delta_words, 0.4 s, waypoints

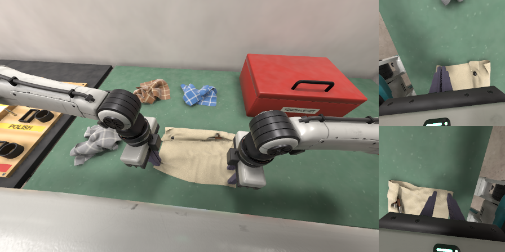R 140 450 125, -1 100 1, -12 1 -99, 34. L -113 446 168, 7 100 -2, 15 1 99, 2. Base. Head 6 54. Camera 1269, 0 81 58, 100 0 0

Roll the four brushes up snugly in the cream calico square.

R down 3 L right 0 open 3 B500500500
